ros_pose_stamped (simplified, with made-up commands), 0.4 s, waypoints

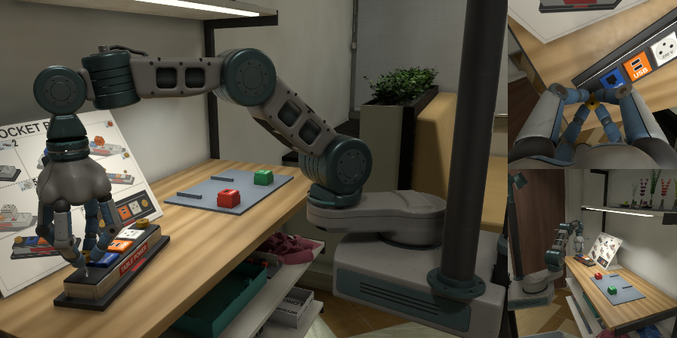R 437 521 86, 0 0 -100, -83 -56 0, 20, tips 0 -20 156, 20 0 157, 0 19 156, -19 0 156. Base. Camera -160 871 392, 56 -78 -26, -82 -58 -2
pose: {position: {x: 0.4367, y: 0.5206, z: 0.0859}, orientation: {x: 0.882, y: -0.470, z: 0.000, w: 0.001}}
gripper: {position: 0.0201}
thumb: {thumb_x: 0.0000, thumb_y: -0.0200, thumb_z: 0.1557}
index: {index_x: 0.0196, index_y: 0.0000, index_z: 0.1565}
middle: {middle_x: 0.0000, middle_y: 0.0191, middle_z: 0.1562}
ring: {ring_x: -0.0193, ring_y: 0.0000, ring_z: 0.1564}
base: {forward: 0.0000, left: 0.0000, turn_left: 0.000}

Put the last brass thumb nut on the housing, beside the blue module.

pose: {position: {x: 0.4367, y: 0.5206, z: 0.0759}, orientation: {x: 0.926, y: -0.377, z: -0.001, w: -0.002}}
gripper: {position: 0.0054}
thumb: {thumb_x: 0.0000, thumb_y: -0.0082, thumb_z: 0.1499}
index: {index_x: -0.0034, index_y: 0.0000, index_z: 0.1435}
middle: {middle_x: 0.0000, middle_y: -0.0019, middle_z: 0.1443}
ring: {ring_x: 0.0037, ring_y: 0.0000, ring_z: 0.1435}
base: {forward: 0.0002, left: 0.0000, turn_left: 0.000}
